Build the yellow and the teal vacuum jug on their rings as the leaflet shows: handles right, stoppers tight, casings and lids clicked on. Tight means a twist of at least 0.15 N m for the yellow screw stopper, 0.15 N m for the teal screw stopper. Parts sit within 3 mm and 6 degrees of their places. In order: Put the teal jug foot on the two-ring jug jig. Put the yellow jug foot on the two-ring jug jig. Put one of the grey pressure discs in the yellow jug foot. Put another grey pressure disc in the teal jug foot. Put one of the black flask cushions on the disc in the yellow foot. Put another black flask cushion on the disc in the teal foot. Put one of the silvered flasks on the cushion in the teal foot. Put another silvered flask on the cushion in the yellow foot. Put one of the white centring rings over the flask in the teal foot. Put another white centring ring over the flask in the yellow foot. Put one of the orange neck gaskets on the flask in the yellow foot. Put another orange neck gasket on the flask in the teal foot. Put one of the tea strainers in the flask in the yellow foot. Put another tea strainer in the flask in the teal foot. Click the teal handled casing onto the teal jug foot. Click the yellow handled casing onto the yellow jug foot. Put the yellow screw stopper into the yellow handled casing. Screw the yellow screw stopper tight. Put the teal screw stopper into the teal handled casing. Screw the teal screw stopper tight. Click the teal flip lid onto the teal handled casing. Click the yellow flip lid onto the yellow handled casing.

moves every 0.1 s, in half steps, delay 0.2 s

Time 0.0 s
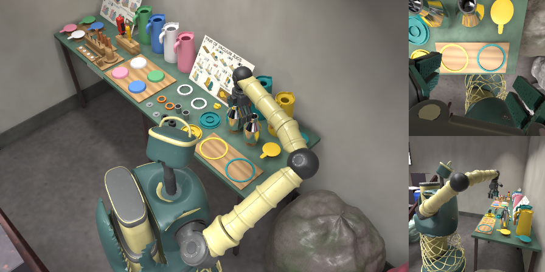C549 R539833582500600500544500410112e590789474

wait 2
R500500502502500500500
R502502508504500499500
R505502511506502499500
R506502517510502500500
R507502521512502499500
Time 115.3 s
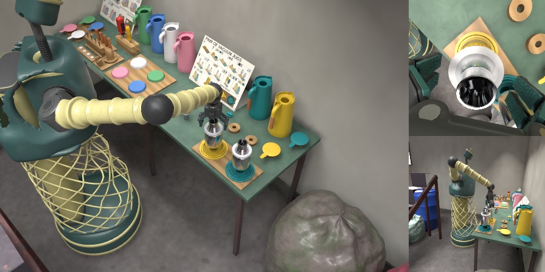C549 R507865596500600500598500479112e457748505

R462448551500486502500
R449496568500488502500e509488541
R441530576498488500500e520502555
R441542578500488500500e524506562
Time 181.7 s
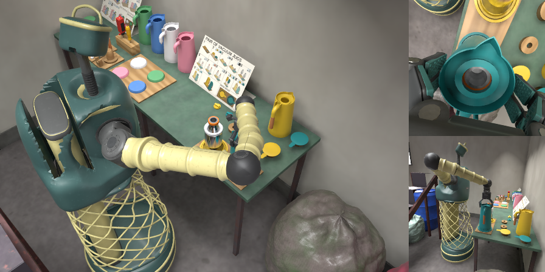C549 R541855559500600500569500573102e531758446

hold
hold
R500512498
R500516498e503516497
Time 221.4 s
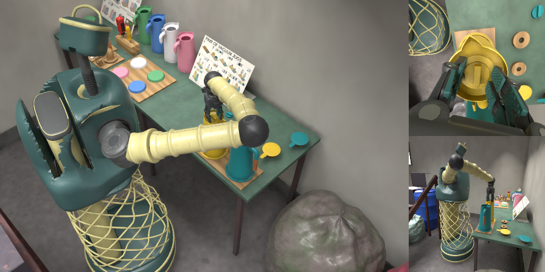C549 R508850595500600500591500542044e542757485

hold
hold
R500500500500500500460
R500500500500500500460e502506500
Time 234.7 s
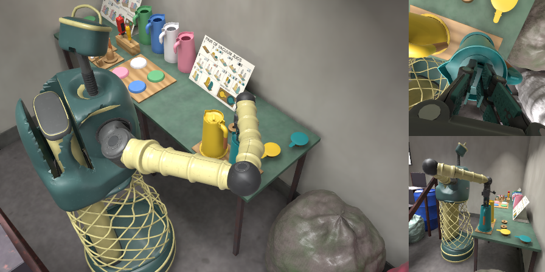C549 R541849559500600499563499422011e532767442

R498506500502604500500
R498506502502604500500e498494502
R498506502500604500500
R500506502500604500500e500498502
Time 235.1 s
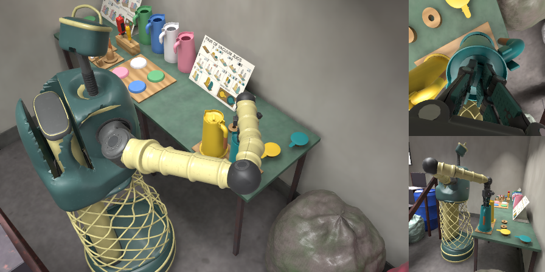C549 R541849559500600500490500401011e532766442

R500506502502602500500
R500506500502602500500e498494502
R498506502500592500500e500496502
R498506502500576500500
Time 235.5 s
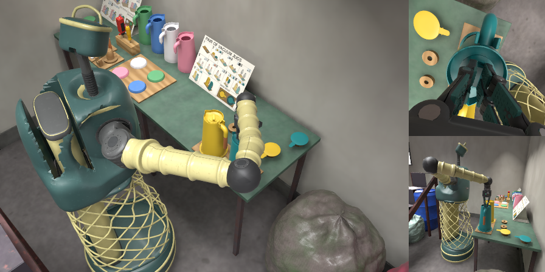C549 R542849559500600500423500436011e532764443

R500504502500548500500
R498500500500520500500
R498498500
hold
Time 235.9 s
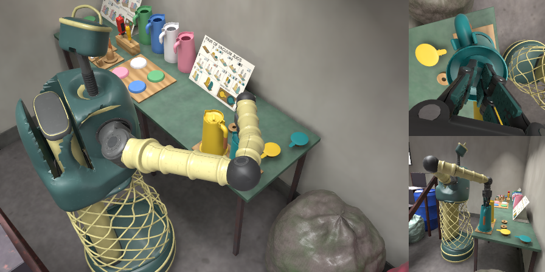C549 R542849559500600500403500478011e531762444

R500498502500502500500
hold
R498498500500500500533
hold
hold
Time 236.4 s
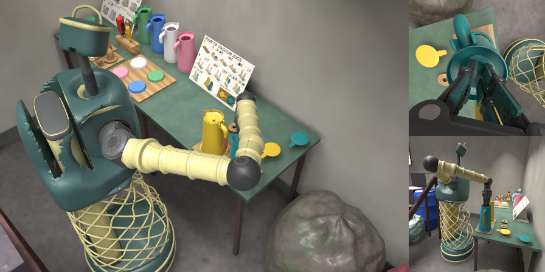C549 R542849559500600500402500479011e531762444

hold
hold
R500500500500482500500e502508498
R500500500500454500500
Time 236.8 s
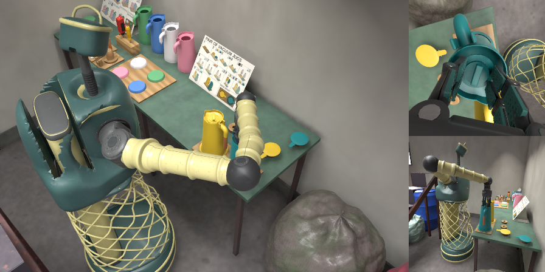C549 R542849559500600500402500478044e531762443

R500500500500428500500e502510498
R498500502500408500500
R498500502500400500500e502510500
R498498502500398498500
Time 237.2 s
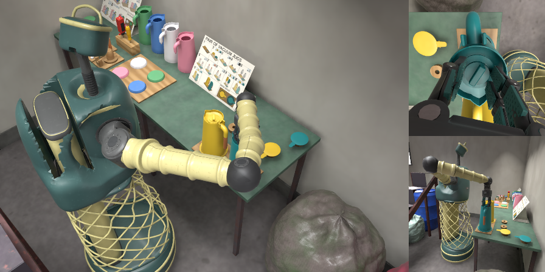C549 R542849559500600500414500448044e531764443

R498500502500398498500e502508500
R498500502500398500500
R500500500500398500500e502512498
R500498500500398500500
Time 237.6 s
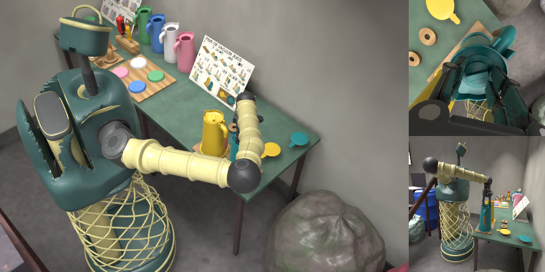C549 R542849559500600500475500403044e532765443

R498500500500398500500e502510500
R498500500500396498500
R500500500500398498500e502512498
R500500502500400500500
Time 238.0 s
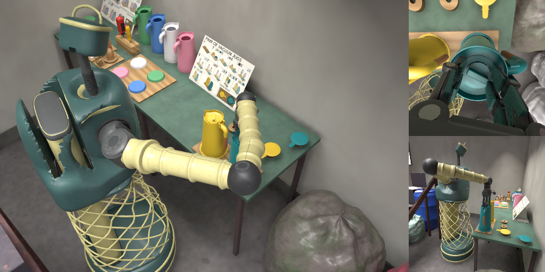C549 R542849559500600500551500414044e532767442

R500500500500398500500e500506500
R498498500500398498500e500506500
R498500500500398498500
R498500500500398500500e502510498
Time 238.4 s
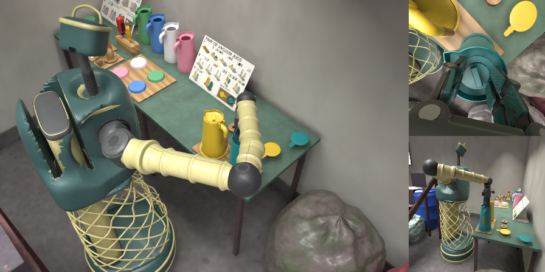C549 R542849559500600500597500476044e532769442

R500500502498398500500
R500500500500398500500e502510498
R498500500500398500500
R498500500500398498500e500504500
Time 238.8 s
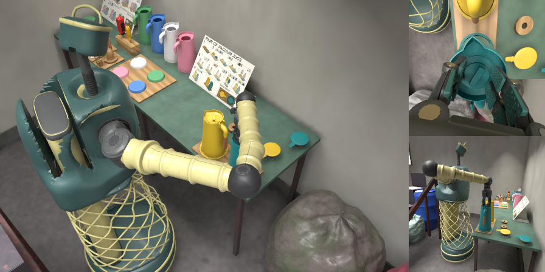C549 R542849559500600500586500551044e533770442

R498498502500398498500e500506502
R500498502500398500500
R500498500500398500500e501510496
R498500500500398500500
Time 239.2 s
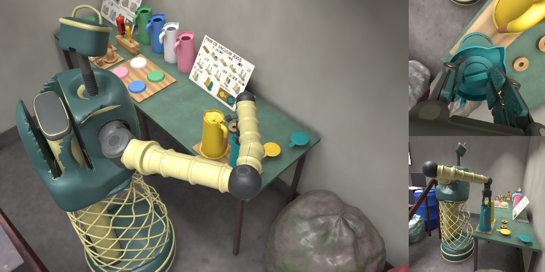C549 R542849559500600500525500597044e533772442

R498502500500398500500e500504500
R500500502500398500500e500506502
R500498500500398500500
R498498500500406500500e501508496
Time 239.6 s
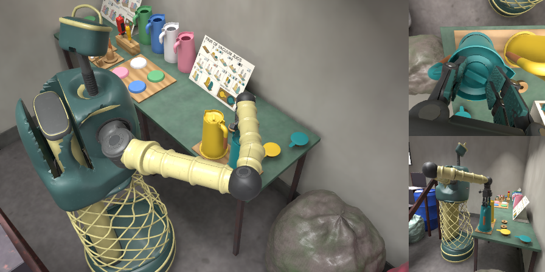C549 R542849559500600500448500586044e533773441

R498500500500420498500
R500502502500444498500
R498500502500474500500
hold
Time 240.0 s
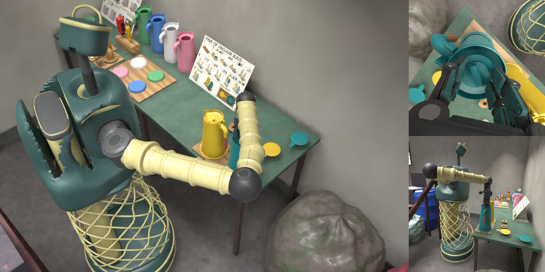C549 R542849559500600500405500532044e533774441

hold
R500500500
R500500500500500500460
R500500500500500500460
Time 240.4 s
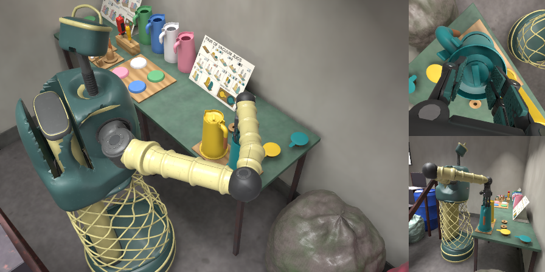C549 R542849559500600500402500521044e533774441

R498500500500500500460
R498500502
hold
hold
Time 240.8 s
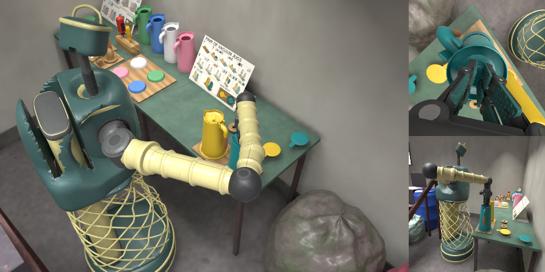C549 R542849559500600500402500520011e533774441

R498502500
R500506498
R500510498500512500500
R500510498500538500500e500506500
R500510498500564500500e500506498
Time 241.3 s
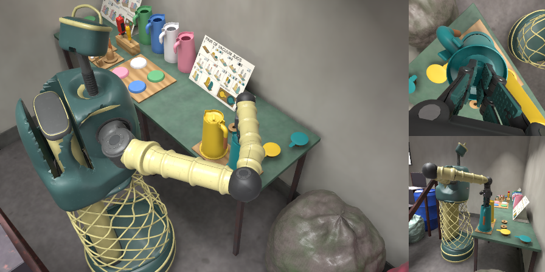C549 R542849559500600500402500520011e533774441

R500510498500586502500e500504500
R500510498500596502500
R500510498500598500500e500500500
R500510498500600500500e500502500
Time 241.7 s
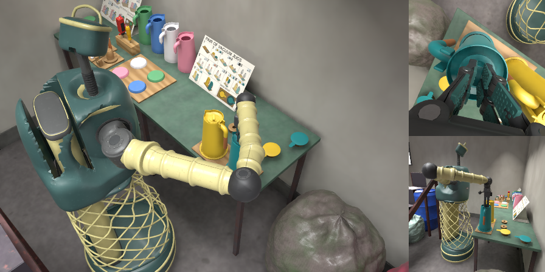C549 R542849559500600500420500561011e533774441

R500510498500600502500
R500510498500600502500e500500498
R498510498500598502500e500504500
R498510498500600502500e500502500
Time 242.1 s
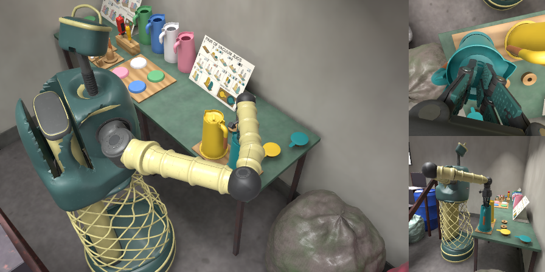C549 R542849559500600500484500599011e533773441

R498510500500600502500e500500502
R498510502500600502500e501496504
R498510500500598502500e500498500
R500510500500600502500e500498500
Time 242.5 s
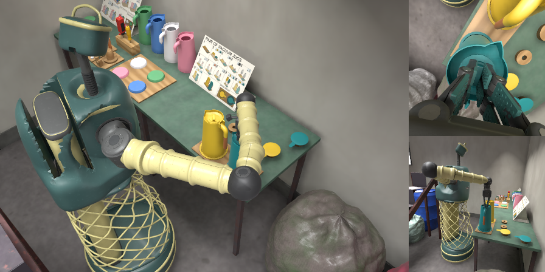C549 R542849559501600500555500583011e533772441

R500510500502600502500e498496500
R500510502502600502500e500502498
R500510502502600502500e500502500
R500510502502600502500e500500498
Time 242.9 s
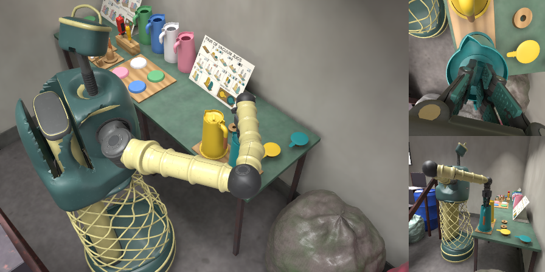C549 R542850559500600499597500523011e532770441

R500510502502598500500e500502498
R500510502502600500500e498496500
R500510500502600500500e497498497
R502510500502600500500e499502494
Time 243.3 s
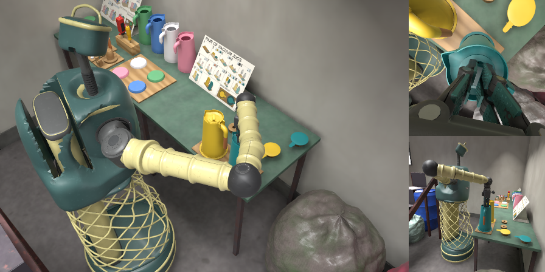C549 R542850559500600499587499451011e533770442

R502510500502600500500e499500496
R502510500502600500500e498496498
R502510500502600498500e498496500
R502510500500598498500e500498498
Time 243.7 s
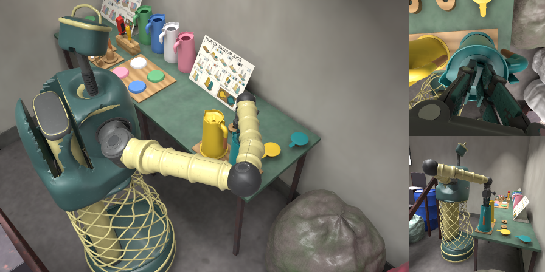C549 R542850559499600499530500404011e532768442

R502510500500600500500e500500500
R502510498500600500500e498494502
R502510498500600498500e498492502
R502510498500598498500e500498500
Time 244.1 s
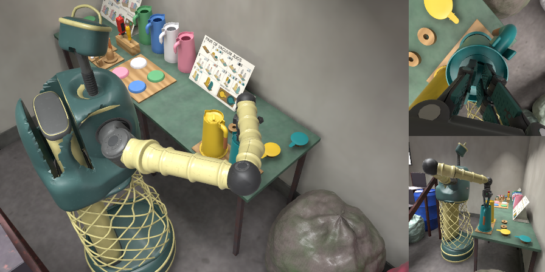C549 R542850559499600500456500410011e532767442

R502510498500588500500e500498500
R502510498500574500500e500498500
R502506498500546500500
R502500498500518500500
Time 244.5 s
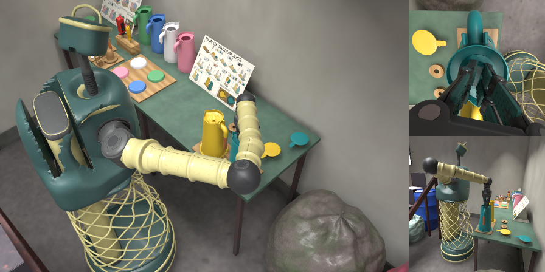C549 R542850559500600500408500461011e532765442

hold
hold
R498500502
hold
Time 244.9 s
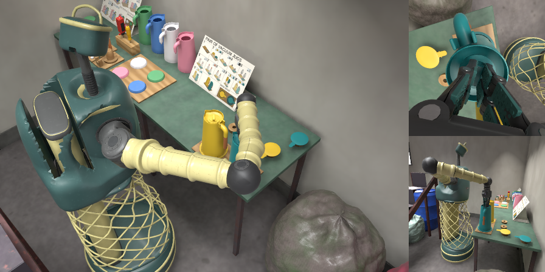C549 R542850559500600501402500481011e531765442

hold
hold
R498500500500500500533
hold
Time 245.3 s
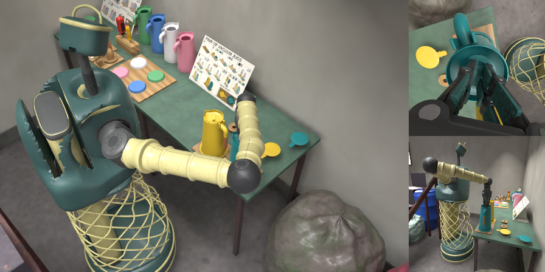C549 R542850559500600500402500481011e532765442

hold
hold
R500498500500498500500
R500498500500476500500
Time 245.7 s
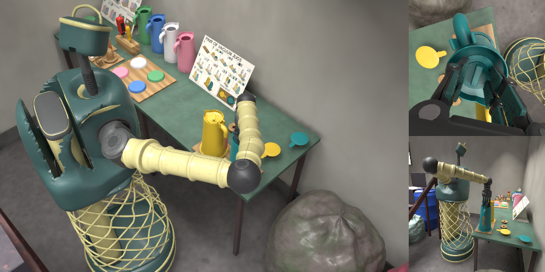C549 R542850559500600500402500481045e532765442

R500498500500448498500
R498500500500426498500e502510498
R498500502500410500500
R500500500498402500500e502508500
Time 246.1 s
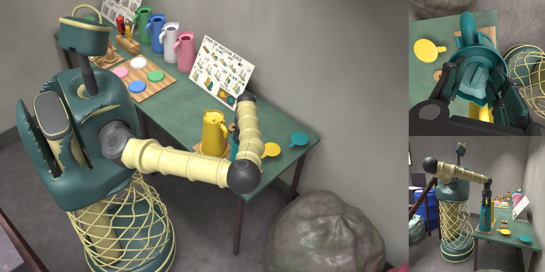C549 R542850559500600500408500462044e531764442

R500498500500400500500
R498500500500402500500e501512496
R498500500500402498500
R500500500500400498500e500504500
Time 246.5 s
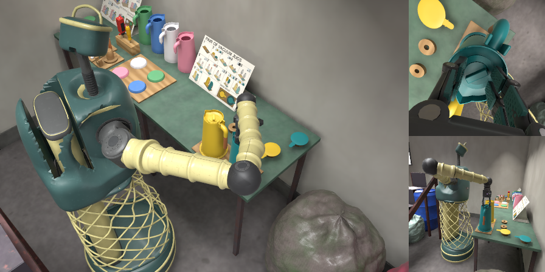C549 R542850559500600500456500410044e532766442

R500500502500402500500e502510498
R498500502498402500500
R498500500500402500500e502508498
R498500500500400500500
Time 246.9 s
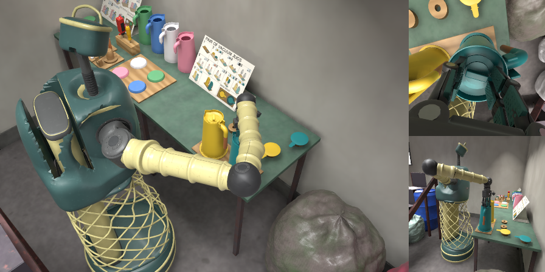C549 R542850559500600500530500405044e532768441

R500500500500400498500e500506500
R500498502500402498500
R498500500500404500500e500506498
R498498500500414500500
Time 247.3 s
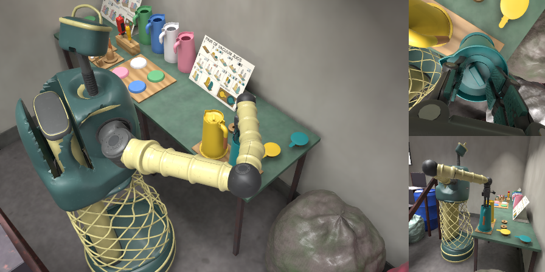C549 R542850559500600500587500451044e532770441

R500500500500430500500e502510500
R500500502500460500500
hold
hold
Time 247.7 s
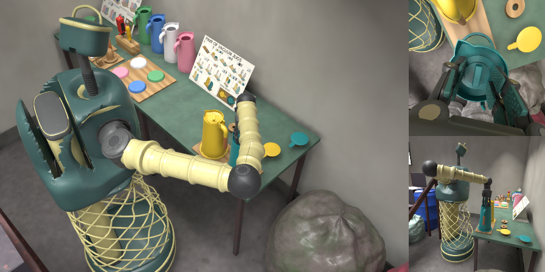C549 R542850559500600500599500514044e532771441

R498498500
hold
hold
R498500500500500500460
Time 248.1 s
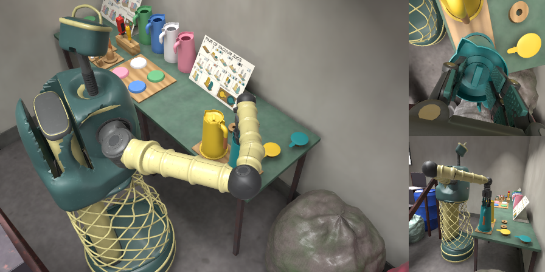C549 R542850559500600500598500519044e532771441

R498500500500500500460
R500498500500500500460
R500498502500500500474
hold
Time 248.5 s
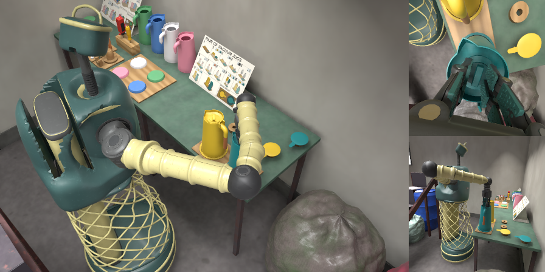C549 R542850559500600500598500519013e532771441

hold
R498504500
R498510500
R500514502500508498500
R500514502500526500500
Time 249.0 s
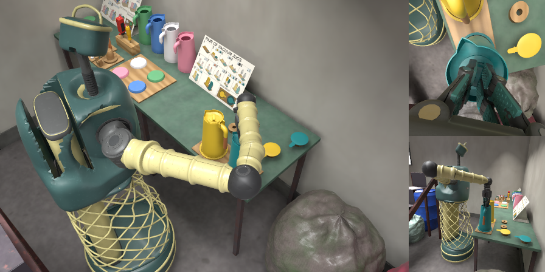C549 R542850559500600500598500519011e532771441

R500514500500544500500e500504502
R500516500500558500500e502508500
R500516500500560500500e502508500
R500516500500552500500
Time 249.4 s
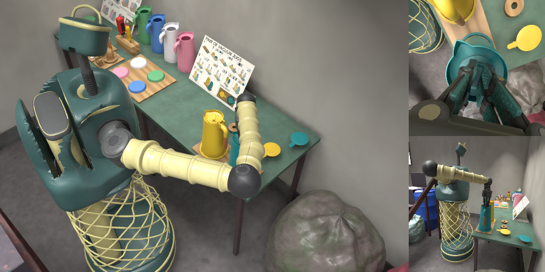C549 R542850559500600500600500501011e532770441

R500514500500536500500
R500514500500518502500
R500510500
R500504500
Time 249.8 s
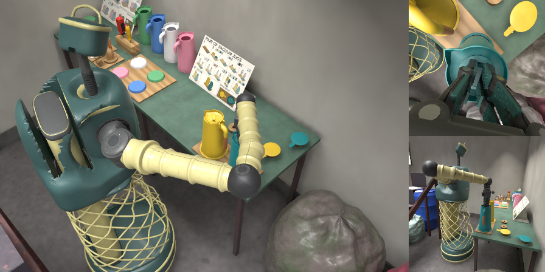C549 R542850559501600500594500466011e532770441

R500500498
hold
hold
hold
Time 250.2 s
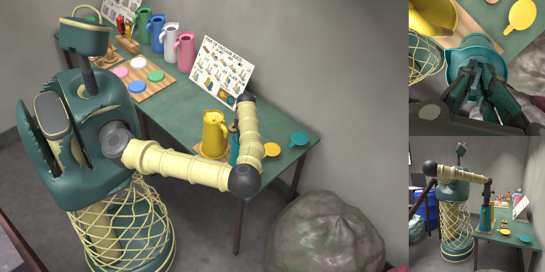C549 R542850559500600500593500464011e532770441

R500500500498500500533
hold
hold
hold
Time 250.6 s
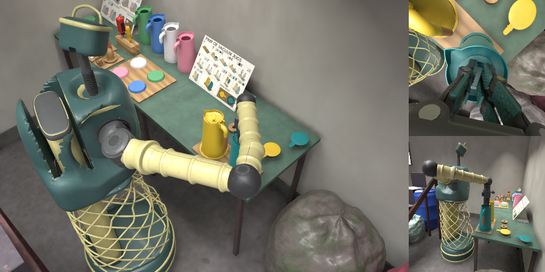C549 R542850559500600500593500463017e532770441

R498492502
R498476502
R498466502
R498466502
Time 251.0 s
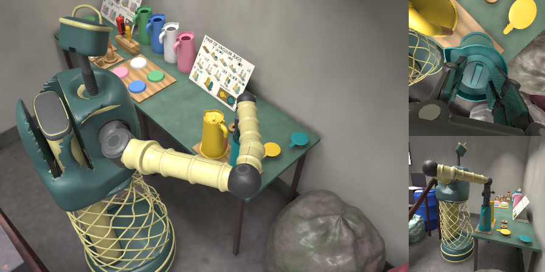C549 R542849559500600500593500463044e532770441

R498476502
R498490500e499504496
R500498500
hold
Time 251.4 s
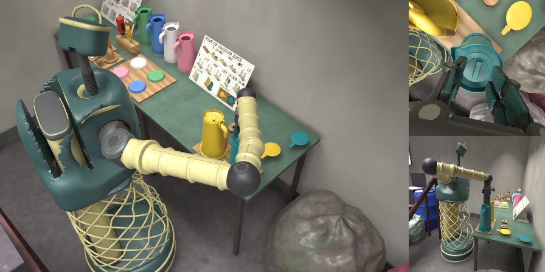C549 R542843559500600500593500463044e531767441

hold
R503472505500504500540
R515450511500508500540
R542468526500512500540
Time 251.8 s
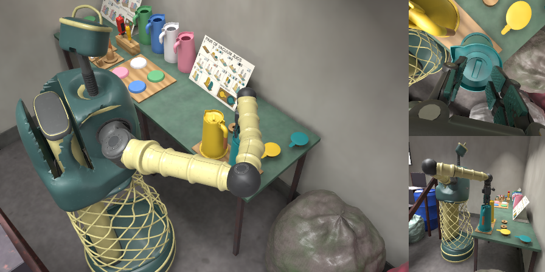C549 R542843559500600500593500463044e531768441

R570506540500516500540e522500544
R582538548500514500524e528512555
R582556546500512500500e529518557
R577562545500510498500e529524559
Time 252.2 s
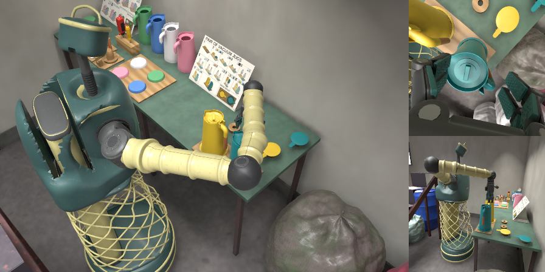C549 R551837564500600500589500455098e533764447

R575562545502510498500e527526560
R577562545502510498500e526526562
R578564547501510496500e525528566
R578564547501510496500e523532569
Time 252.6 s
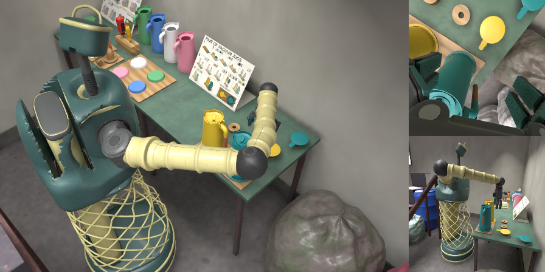C549 R569850574499600500585501448112e540769460

R577564545500510498500e522538573
R577562545502512498500e517534570
R577562545501512496500e516538574
R577562545501510496500e515546577
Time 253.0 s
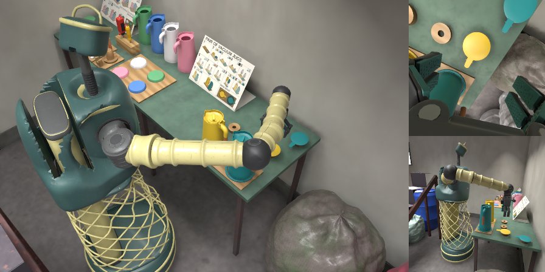C549 R586864584499600499581501441112e545776476

R578562547502510498500e512548583
R577564545502510498500e506546583
R577562545501510496500e503552587
R575560543499510496500e498558595
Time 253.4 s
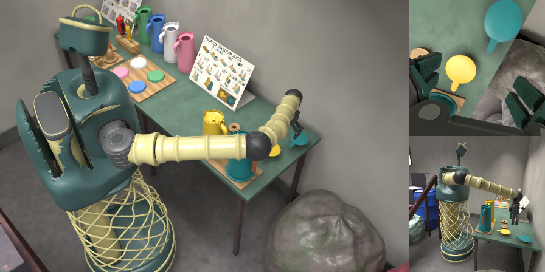C549 R603877594498600500575501434112e548786494

R573558543499510496500e491562600
R559548534501508496500
R544536525501506496500
R523518513
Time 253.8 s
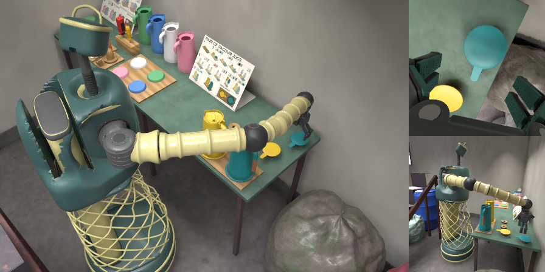C549 R620891604498600499570501429112e548799516

hold
hold
hold
R501518504
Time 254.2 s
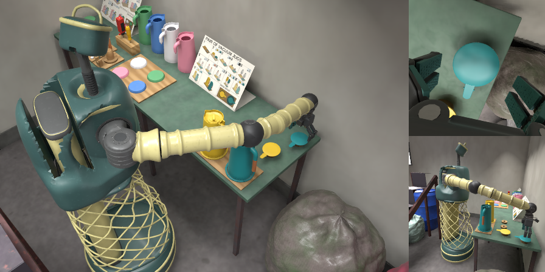C549 R626896607499600500568500427112e546804525

R501534506
R499544504
R500540500
R500534498
